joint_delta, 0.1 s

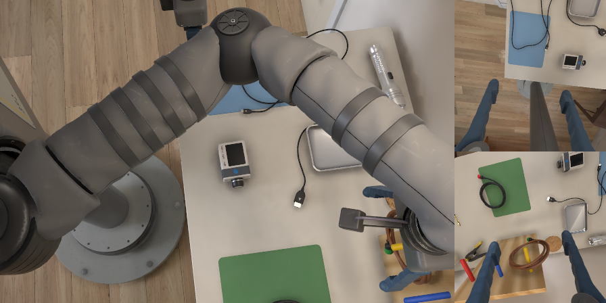R joints 91 -10 73 96 36 136 71, 458 -521 1081, 0 0 -100, 48 88 0, 124. L joints 107 9 -95 102 -105 101 -148, 411 -65 1046, 0 0 -100, -48 -88 0, 124. Camera 231 -434 1743, 15 22 -96, 83 -55 0

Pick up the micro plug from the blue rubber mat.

R500500500500500500500471 L500500500500500500500460
